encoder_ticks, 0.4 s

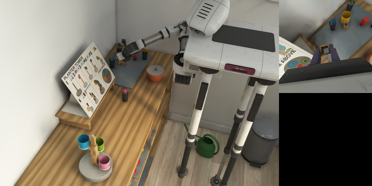R joints 85 107 -94 129 -120 71 89, 706 -216 986, 53 -37 -77, -58 -82 0, 28. Torso joints 652. Base. Camera 129 1384 2164, 19 -73 -66, -96 -29 4
3020,3269,977,3515,680,2852,3061,28,652,0,0,2048

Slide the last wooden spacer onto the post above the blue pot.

2944,3276,1105,3564,767,2966,3074,0,653,0,0,2048
